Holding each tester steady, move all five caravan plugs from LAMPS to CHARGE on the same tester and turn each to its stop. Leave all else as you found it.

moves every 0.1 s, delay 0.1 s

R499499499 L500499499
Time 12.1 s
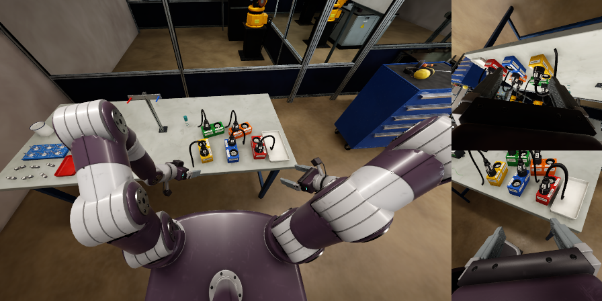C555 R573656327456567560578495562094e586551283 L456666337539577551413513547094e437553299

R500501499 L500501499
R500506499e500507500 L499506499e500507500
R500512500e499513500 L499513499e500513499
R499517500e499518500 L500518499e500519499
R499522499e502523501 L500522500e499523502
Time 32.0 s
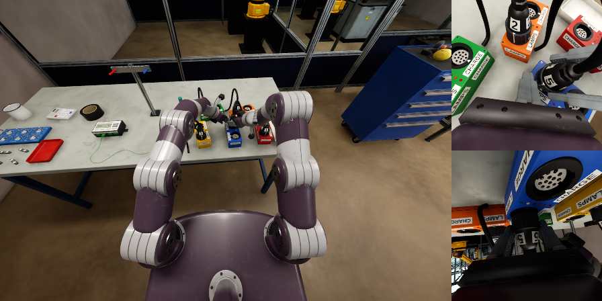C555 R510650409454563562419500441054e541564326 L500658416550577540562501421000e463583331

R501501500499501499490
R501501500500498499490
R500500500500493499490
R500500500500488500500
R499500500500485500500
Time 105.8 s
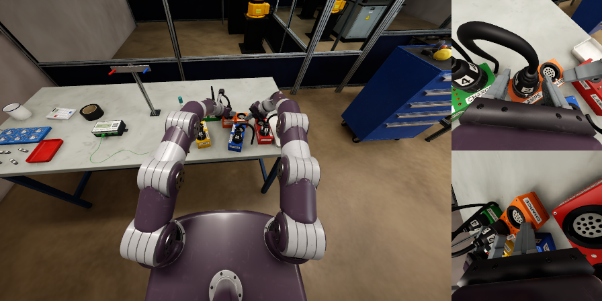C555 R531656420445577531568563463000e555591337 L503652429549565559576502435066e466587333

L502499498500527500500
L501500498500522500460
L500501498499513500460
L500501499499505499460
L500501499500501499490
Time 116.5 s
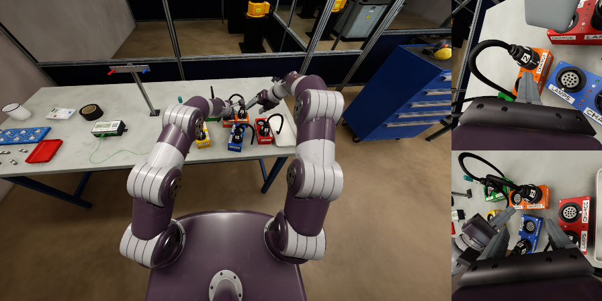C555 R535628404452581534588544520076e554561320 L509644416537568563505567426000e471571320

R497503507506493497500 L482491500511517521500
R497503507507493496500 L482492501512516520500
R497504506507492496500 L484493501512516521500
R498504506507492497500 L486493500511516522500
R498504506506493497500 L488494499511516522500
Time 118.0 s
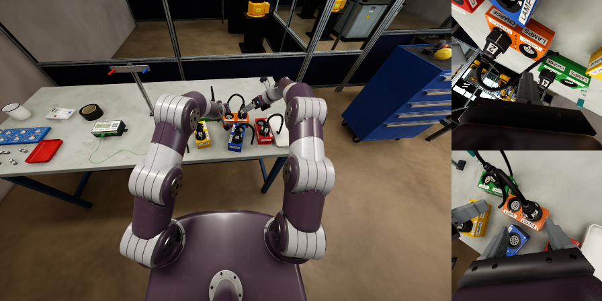C555 R533635415452579540578517561076e553570326 L495641416516562577404527497000e471562318

R497505506506493496500 L499507498510511526500
R497506506506493496500 L499507498510511525500
R498506506505494497500 L499507498510510524500
R498505505505494497500 L499506499509509522500
R498503504504495498500 L499505499506507517500
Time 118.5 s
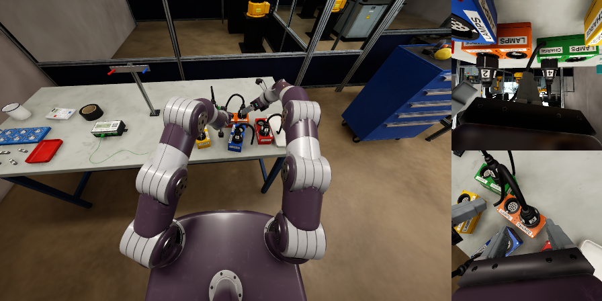C555 R531639419452577541569504572076e553576329 L494645415504551586405474520000e476566319

R498503502503497499500 L499503498505505513500
R499501501502499499500 L500501498503503507500
hold
hold
hold
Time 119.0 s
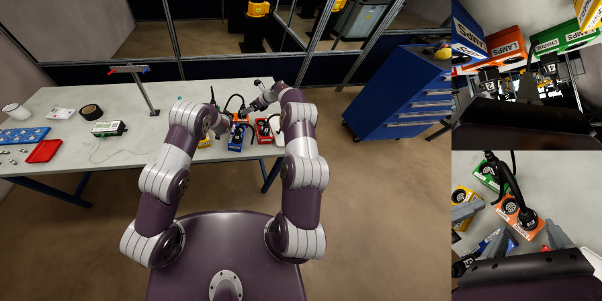C555 R531641421452577542566500575076e553577330 L495646415502547588412459525000e477568320

hold
hold
L498498498
R500499498
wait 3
R496503502 L499506502500499500500
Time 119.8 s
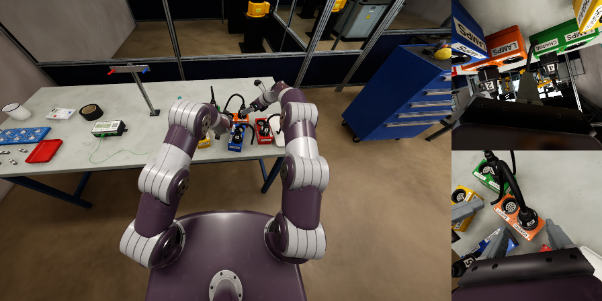C555 R531641421452577542566500575076e553577330 L494646415502547588412459525000e477568320

R493508506 L500513505501498500500
R491513508501499501500 L500517507
R490514509 L500517507500499500500
R489513508 L499514505
R490511506 L499510504
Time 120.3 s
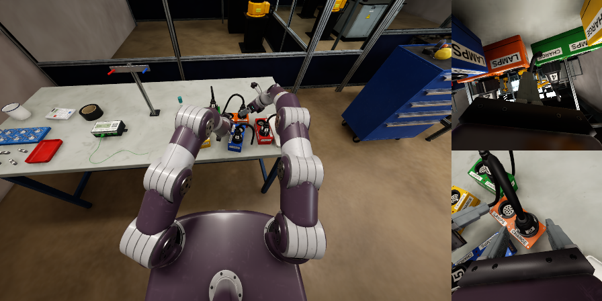C555 R527647425451576542565500576076e551585334 L494655419500547588412459522000e479576324

R493508504 L499512502
R495505503 L499515500
L499514497
R499502501 L499515497
hold
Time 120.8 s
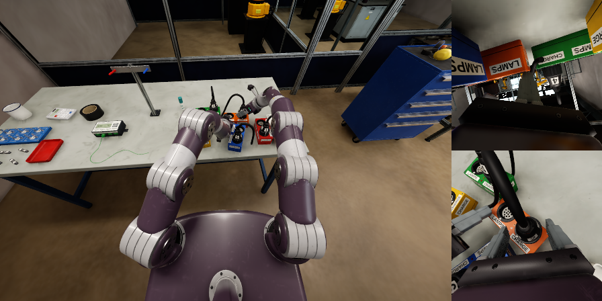C555 R525650428451576543566500576076e550590337 L495656421500544590412458521000e479579327

R500500501500500500460 L499515497496500501500
R500499500500500500460
R500500500500500500460
R498500500500500500460
R498500500500500500490
R498500500500500500490
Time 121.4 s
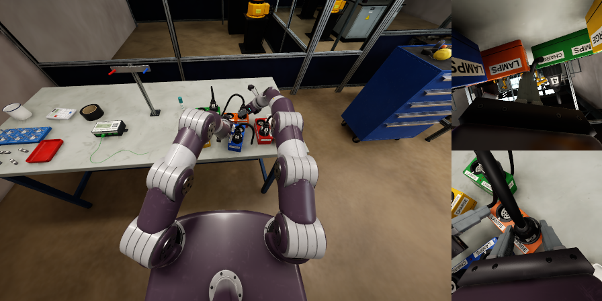C555 R525650428451576543566500575054e550590337 L494656421500543590412458520000e479579327

R498500500500500500490
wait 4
R499497501500508500500
R499495501500517500500
R500495501500523500500
R500496501500525500500
R501496502500524501500
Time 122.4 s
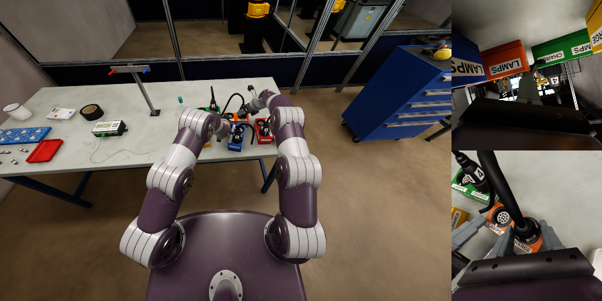C555 R525650428467576555585499552054e545580333 L495656421500543590412458520000e479579326

R501496502500520501500
R500495501500512501500
L499515497
R500495501500502501500
hold
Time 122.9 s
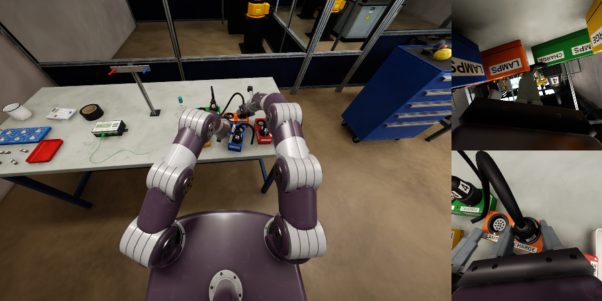C555 R526651428477576560593500536054e542577331 L495656421500544590412458520000e479579326

hold
R500500500500500500500
hold
hold
hold
R499500500500500500500
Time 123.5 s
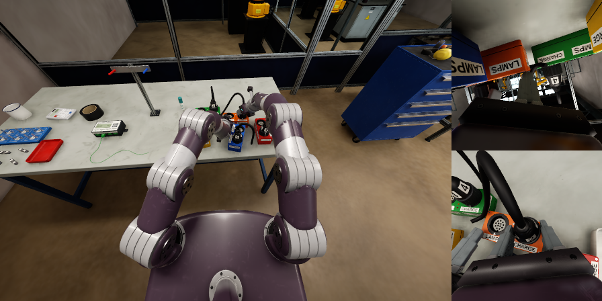C555 R526651429476576560593500536054e542578332 L495656421500543590412458520000e479579327

hold
hold
hold
R499500500500500500512
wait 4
R500499501500495500500
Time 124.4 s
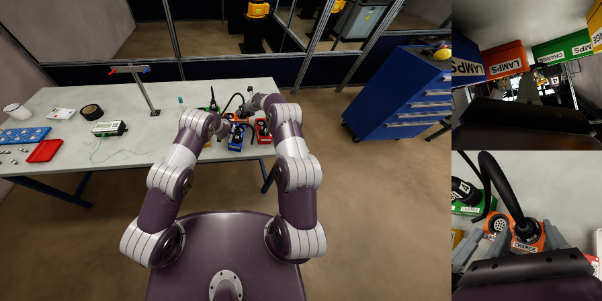C555 R525651429476576560593500536066e542578332 L495656421500543590412458520000e479579327

R499497501500487500500
R498498500500478500500
R498500499500472500500
R498501499500471501500
R499502499500474501460
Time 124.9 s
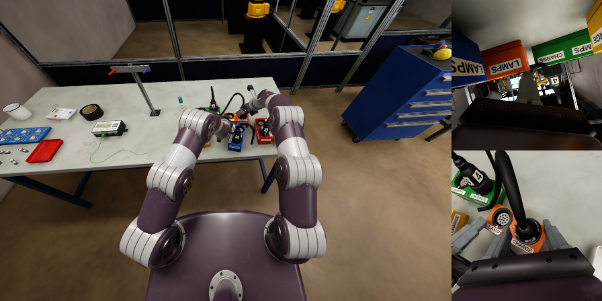C555 R525650428458576549576499566066e548587336 L495656421500543590412458520000e479579326

R499502499500482501460
R499501499500492501460
R498501499500498501490
R498501499500500501490
R498501499500504501490
